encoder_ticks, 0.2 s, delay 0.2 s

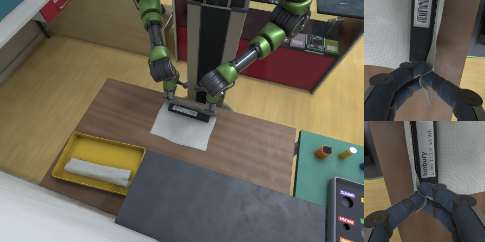R joints -28 -23 100 17 -105 32, 230 -114 71, 13 0 -99, 99 -5 13, 0, tips 0 -7 145, 12 1 147, -12 1 147. L joints -36 -18 96 18 -106 34, 240 75 71, 13 -1 -99, -99 6 -13, 0, tips 0 5 146, 12 -4 147, -12 -4 148. Torso joints 833. Base. Camera 763 120 902, -45 -16 -88, -29 96 -2
1725,1791,3184,2244,855,2408,0,0,-7,145,12,1,147,-12,1,147,1635,1846,3145,2250,841,2430,0,0,5,146,12,-4,147,-12,-4,148,833,0,0,2048

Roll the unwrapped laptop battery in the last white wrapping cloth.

1798,1889,3072,2248,766,2348,0,0,14,133,12,-16,137,-12,-16,137,1705,1942,3025,2258,763,2370,0,0,-18,133,12,15,138,-12,15,138,833,0,0,2048
